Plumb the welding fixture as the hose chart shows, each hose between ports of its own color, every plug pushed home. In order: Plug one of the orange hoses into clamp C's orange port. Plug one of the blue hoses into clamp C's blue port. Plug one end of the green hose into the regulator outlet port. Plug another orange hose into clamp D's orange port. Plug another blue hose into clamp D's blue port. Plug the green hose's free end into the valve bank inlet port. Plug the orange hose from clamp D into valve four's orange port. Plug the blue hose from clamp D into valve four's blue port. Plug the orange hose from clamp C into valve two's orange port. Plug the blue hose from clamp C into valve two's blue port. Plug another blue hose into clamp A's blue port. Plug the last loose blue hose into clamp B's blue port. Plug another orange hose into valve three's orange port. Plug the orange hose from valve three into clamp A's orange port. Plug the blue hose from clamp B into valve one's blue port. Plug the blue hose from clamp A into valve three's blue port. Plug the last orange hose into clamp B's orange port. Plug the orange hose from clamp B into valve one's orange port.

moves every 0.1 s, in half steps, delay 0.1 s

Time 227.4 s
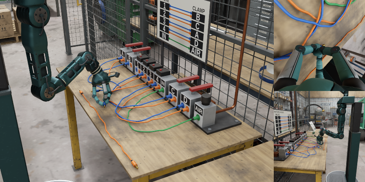C526 R459692607522584451438473426008t500495649i490494632m483510652e393659576

R499510489
hold
hold
hold
hold
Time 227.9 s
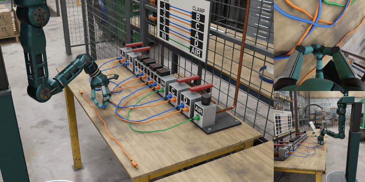C526 R459694604523584451440473425008t500495649i490494632m483510652e391659574

Rt500517489m517490491
Rt500483503m501500500
Rt500484500
Rt500486498
Rt500485498
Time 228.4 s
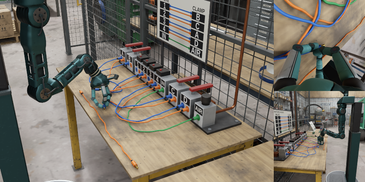C526 R459694604523584451440473425014t500485650i490494633m483510652e391659574

Rt500482500i500500501m500500501
Rt500490503m499501501
Rt500501505i500500502m498501502
R500504500t500506506m497502502
Ri501500500m499500500
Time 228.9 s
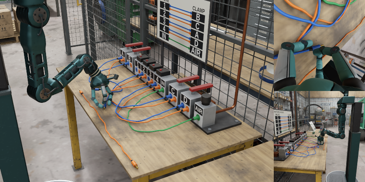C526 R459693604524584451440473425023t500471650i490494634m483510653e391659574

Ri500500499m500500499
Rm501499498
hold
hold
Rm500500501
